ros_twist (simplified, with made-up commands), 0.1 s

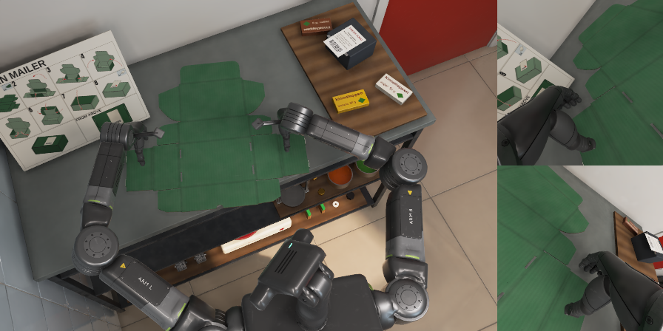R 614 -61 895, -19 2 -98, 98 -7 -19, 80, tips 15 -1 125, 21 94 125, 4 94 125, -12 95 122, -27 93 108. L 641 368 912, -19 1 -98, -98 8 19, 79, tips 15 0 124, 21 -94 125, 4 -94 125, -12 -95 122, -28 -96 107. Base. Camera -51 112 2191, 41 -3 -91, -17 -99 -4

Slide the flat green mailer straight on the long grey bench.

right_twist: {linear: {x: 0.006, y: 0.003, z: -0.054}, angular: {x: 0.00, y: 0.00, z: 0.00}}
right_gripper: {position: 0.080}
right_thumb: {thumb_x: 0.000, thumb_y: 0.000, thumb_z: 0.000}
right_index: {index_x: 0.000, index_y: 0.000, index_z: 0.000}
right_middle: {middle_x: 0.000, middle_y: 0.000, middle_z: 0.000}
right_ring: {ring_x: 0.000, ring_y: 0.000, ring_z: 0.000}
right_little: {little_x: 0.000, little_y: 0.000, little_z: 0.000}
left_twist: {linear: {x: 0.008, y: 0.008, z: -0.078}, angular: {x: 0.00, y: 0.00, z: 0.00}}
left_gripper: {position: 0.080}
left_thumb: {thumb_x: 0.000, thumb_y: 0.000, thumb_z: 0.000}
left_index: {index_x: 0.000, index_y: 0.000, index_z: 0.000}
left_middle: {middle_x: 0.000, middle_y: 0.000, middle_z: 0.000}
left_ring: {ring_x: 0.000, ring_y: 0.000, ring_z: 0.000}
left_little: {little_x: 0.000, little_y: 0.000, little_z: 0.000}
cmd_vel: {linear: {x: 0.000, y: 0.000}, angular: {z: 0.00}}
